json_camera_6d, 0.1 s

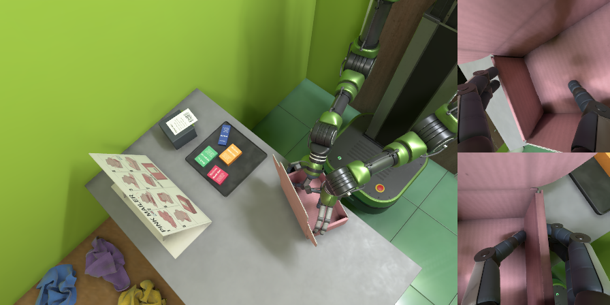R 243 106 1344, -51 48 71, -37 -87 32, 16, tips 0 -19 144, 12 15 145, -12 13 144. L 325 232 1242, -15 81 56, 21 -53 82, 113, tips 0 67 145, 12 -63 146, -12 -64 147. Base. Camera 1304, -12 -43 -90
{"right": {"position": [0.243, 0.106, 1.344], "rotation": [-0.777, 0.096, -0.622, -0.367, -0.872, 0.325], "gripper": 0.016, "thumb": [0.000, -0.019, 0.144], "index": [0.012, 0.015, 0.145], "middle": [-0.012, 0.013, 0.144]}, "left": {"position": [0.325, 0.232, 1.242], "rotation": [-0.966, -0.241, 0.090, 0.209, -0.529, 0.823], "gripper": 0.113, "thumb": [0.000, 0.067, 0.145], "index": [0.012, -0.063, 0.146], "middle": [-0.012, -0.064, 0.147]}, "base": [0.000, 0.000, 0.000]}

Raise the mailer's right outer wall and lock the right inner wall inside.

{"right": {"position": [0.243, 0.107, 1.344], "rotation": [-0.777, 0.097, -0.622, -0.368, -0.872, 0.323], "gripper": 0.000, "thumb": [0.000, -0.004, 0.138], "index": [0.012, 0.001, 0.140], "middle": [-0.012, 0.001, 0.139]}, "left": {"position": [0.329, 0.240, 1.256], "rotation": [-0.966, -0.239, 0.102, 0.212, -0.495, 0.843], "gripper": 0.124, "thumb": [0.000, 0.078, 0.142], "index": [0.012, -0.062, 0.147], "middle": [-0.012, -0.064, 0.147]}, "base": [0.000, 0.000, 0.000]}
